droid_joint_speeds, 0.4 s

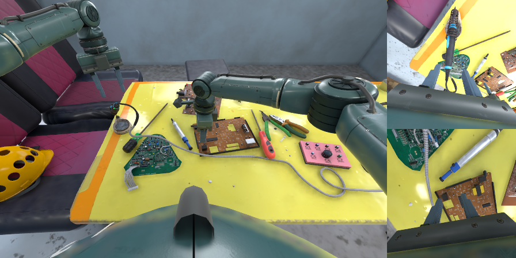R joints 80 10 -100 65 87 -76 -36, 528 -32 672, -1 1 -100, 100 4 -1, 44. L joints 93 28 -94 46 102 -99 49, 585 265 825, -19 -9 -98, 51 -86 -2, 52. Torso joints 237. Base. Head 0 48. Camera 108 0 1164, 67 0 -74, 0 -100 0

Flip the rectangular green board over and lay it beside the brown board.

[-0.10, -0.50, 0.12, -1.27, 0.08, -0.05, -1.05, 0.60, -0.04, -0.20, -0.07, -0.40, -0.09, -0.07, -0.13, 0.53, 0.000, 0.000, 0.000, 0.000, 0.00, 0.00]
